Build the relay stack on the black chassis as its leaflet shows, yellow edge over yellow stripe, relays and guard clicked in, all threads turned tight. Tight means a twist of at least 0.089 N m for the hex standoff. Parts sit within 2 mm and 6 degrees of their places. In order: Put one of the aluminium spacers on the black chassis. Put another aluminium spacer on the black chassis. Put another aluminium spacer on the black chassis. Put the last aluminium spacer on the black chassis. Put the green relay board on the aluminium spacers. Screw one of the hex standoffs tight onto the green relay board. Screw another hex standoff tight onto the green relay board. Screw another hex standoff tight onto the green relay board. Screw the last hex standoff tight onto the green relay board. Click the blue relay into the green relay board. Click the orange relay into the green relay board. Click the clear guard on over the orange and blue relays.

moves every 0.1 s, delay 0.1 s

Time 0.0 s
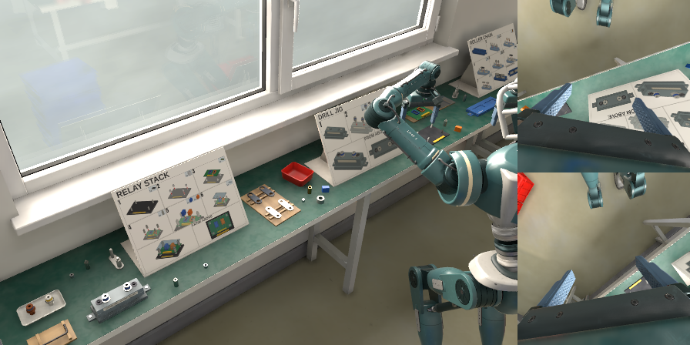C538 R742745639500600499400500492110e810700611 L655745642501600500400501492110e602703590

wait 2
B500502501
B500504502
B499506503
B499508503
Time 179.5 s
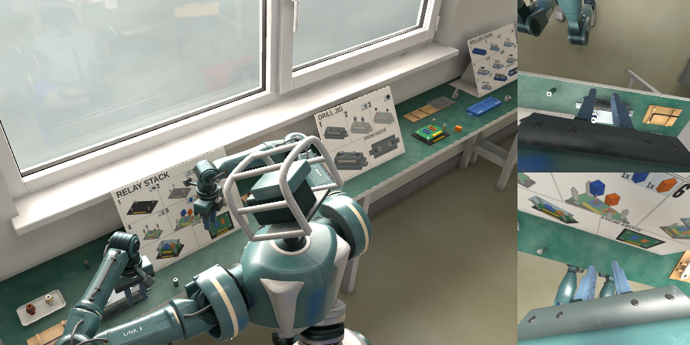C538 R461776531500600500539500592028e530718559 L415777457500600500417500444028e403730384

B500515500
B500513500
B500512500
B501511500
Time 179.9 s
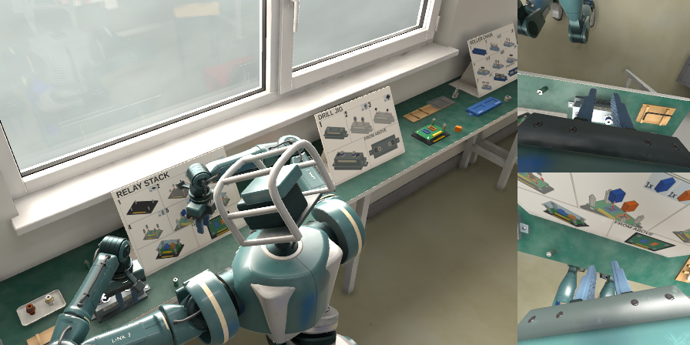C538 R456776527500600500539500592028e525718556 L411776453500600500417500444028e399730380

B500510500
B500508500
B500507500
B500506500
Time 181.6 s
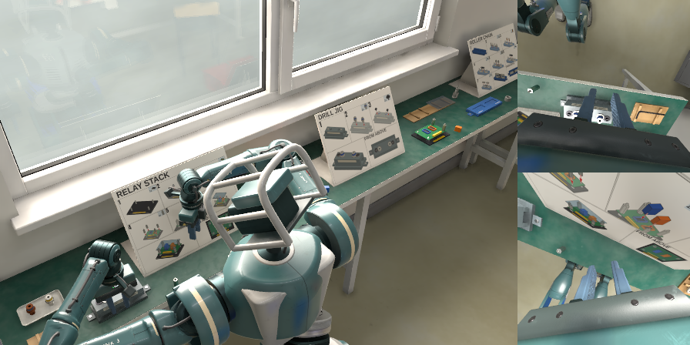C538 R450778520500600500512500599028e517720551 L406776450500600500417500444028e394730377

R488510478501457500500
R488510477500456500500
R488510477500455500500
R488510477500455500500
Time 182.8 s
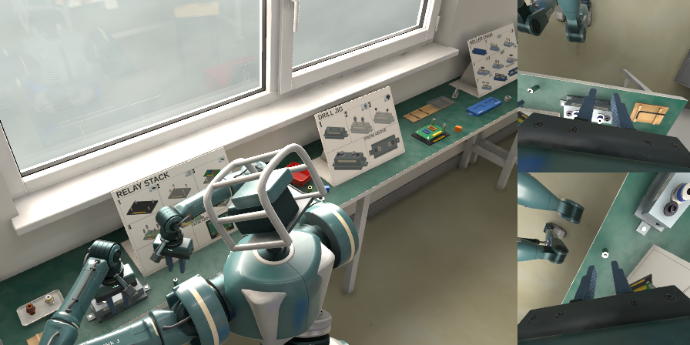C538 R438792497500600500402500518028e499731539 L406777450500600500417500444028e394730377

hold
hold
R500502499499503500500
R499504499499506499500
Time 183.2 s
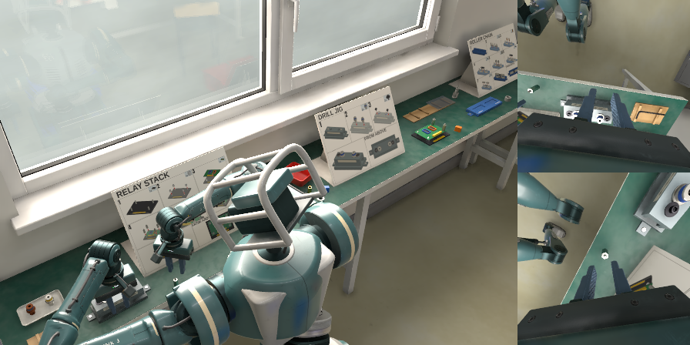C538 R438792497500600500402500519028e499731540 L406777450500600500417500444028e394730377

R498507498500511499500
R498509496500515500500
R497510496500517500500
R497512496500517500500
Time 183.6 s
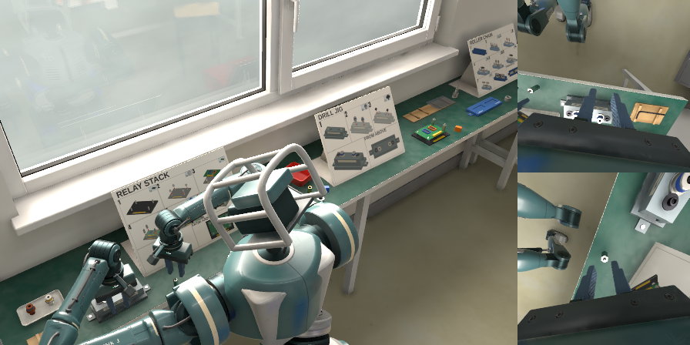C538 R437795496500600500407501536028e498733538 L406777450500600500417500444028e394730377

R497515497500514500500
R498517498500510500500
R499516499500506501500
R500515499
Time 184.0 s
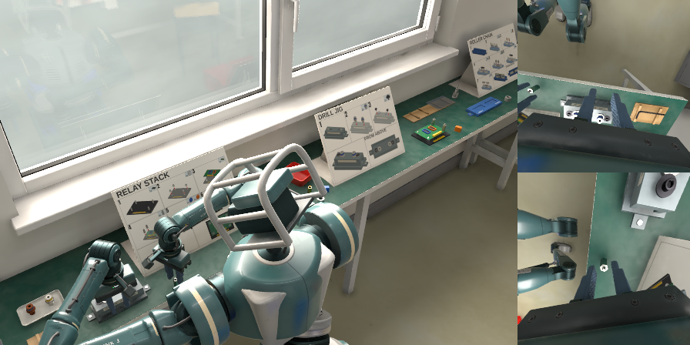C538 R436802495501600500415501553028e497736537 L406777450500600500417500444028e394730377

R500509500500500500500
R500503500
hold
R500500500500500500472
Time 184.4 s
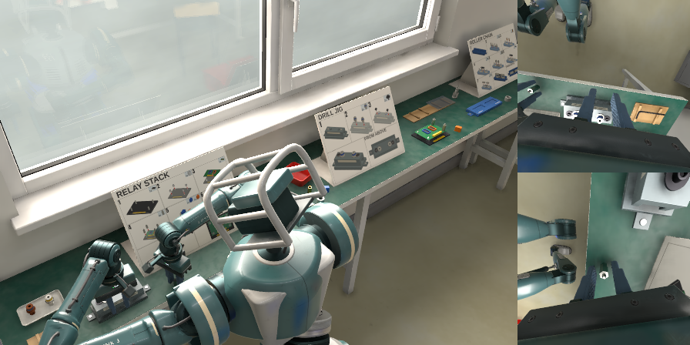C538 R436805495500600500415500553028e496738537 L406777450500600500417500444028e394730377

hold
hold
hold
hold
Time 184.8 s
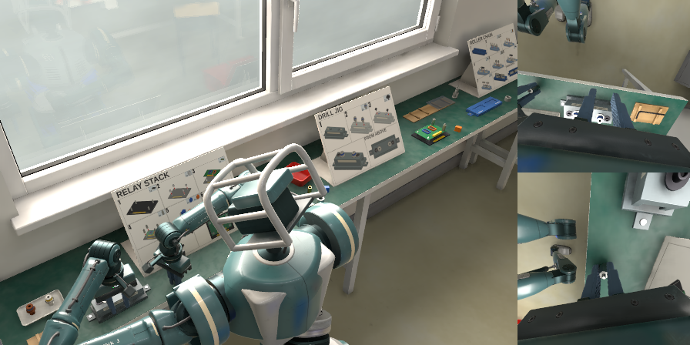C538 R436805495500600500415500553012e496738537 L406777450500600500417500444028e394730377

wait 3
R500496500
R500490500
R500482500
R502474501
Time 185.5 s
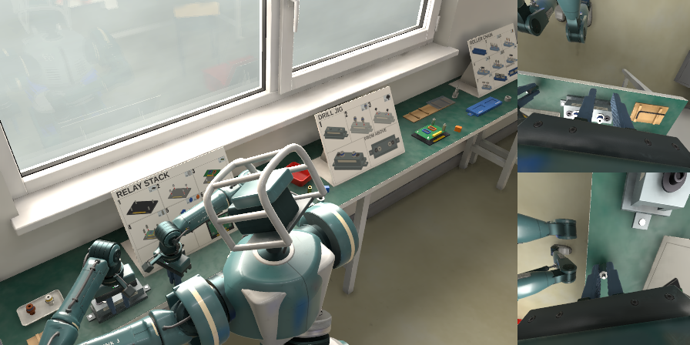C538 R436801495500600500415500553012e497736537 L406777450500600500417500444028e394730377

R509466508500499500500
R518462515
R528471524500498500500
R536484530500497499500
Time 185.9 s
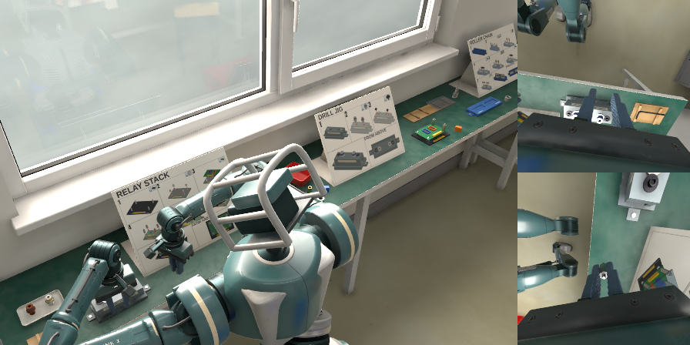C538 R441788499499600500415500552012e504728544 L406777450500600500417500444028e394730377

R540494534500497499500e543493528
R541499535500497499500
R542501535500497499500
R541501534500497499500
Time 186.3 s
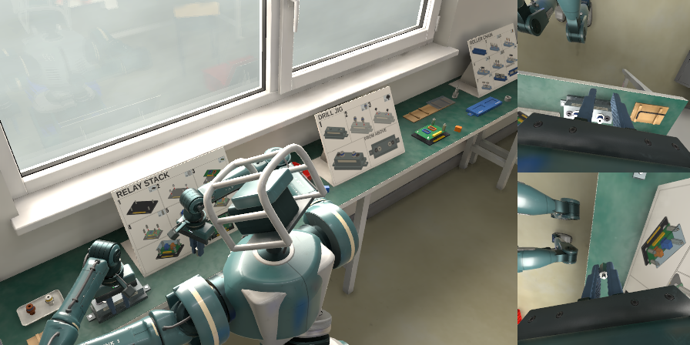C538 R458785514500600500413500548012e524727555 L406777450500600500417500444028e394730377

R541501534500497500500
R541500534500497500500
R542500535500497499500
R541500535500497499500
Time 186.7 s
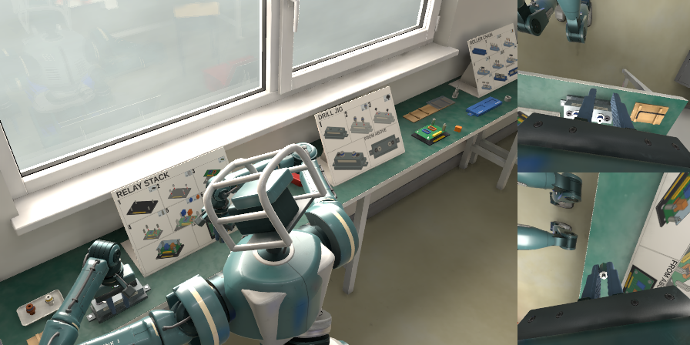C538 R476785528500600499410500545012e546728561 L406776450500600500417500444028e394730377

R541500535500497499500e553499500
R541500534501497500500
R541500534501497500500
R541500534500497499500
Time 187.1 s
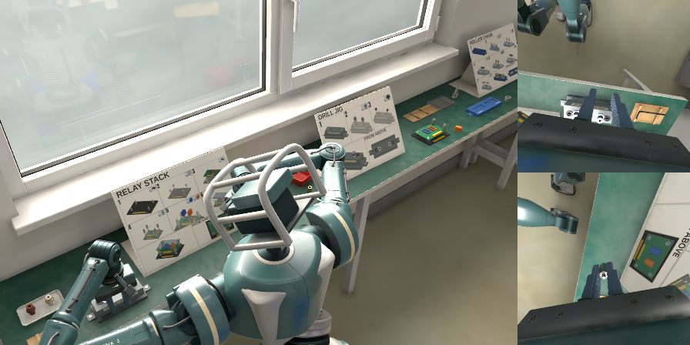C538 R493786543500600500409500540012e569729560 L406776450500600500417500444028e394730377

R538500532500498499500
R533500528500498500500
R525500521
R515500513501499499500
